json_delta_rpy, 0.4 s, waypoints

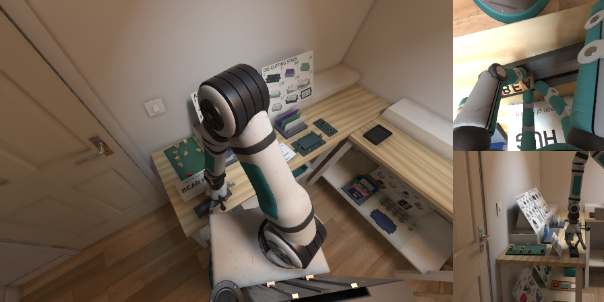R 316 184 857, 0 0 -100, 67 74 0, 21, tips 0 -19 147, 106 -34 136, 11 14 146, -12 15 147, -101 -33 138. Base. Camera 12 179 1703, 56 -8 -82, -13 -99 0

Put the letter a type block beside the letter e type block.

{"arm": {"position": {"x": 0.3, "y": -0.1, "z": 0.0}, "grip": 0.12, "thumb": {"thumb_x": 0.0, "thumb_y": 0.0, "thumb_z": -1.0}, "index": {"index_x": 0.8, "index_y": -0.2, "index_z": -1.1}, "middle": {"middle_x": 0.0, "middle_y": -1.0, "middle_z": 0.0}, "ring": {"ring_x": 0.0, "ring_y": -1.0, "ring_z": 0.0}, "little": {"little_x": -0.1, "little_y": 0.1, "little_z": -0.1}}, "base": {"forward": 0.3, "left": -0.3, "turn_left": 0.0}}
